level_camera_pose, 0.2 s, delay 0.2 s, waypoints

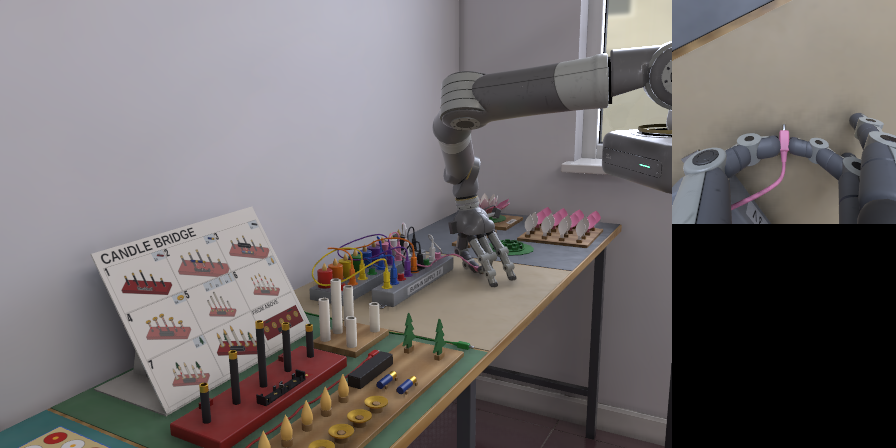R 359 559 1740, 16 99 -5, 44 -11 -89, 7, tips 0 -16 158, 30 94 177, 0 14 161, -30 95 176. Base. Camera 570, -1 23 97, 100 4 0
R590640685516599495544489411007t500500500i500500500m500500500r500500500 B500500500

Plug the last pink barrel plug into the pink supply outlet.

R588640684511599494544489411000t500505498i500499500m500490495r500499501
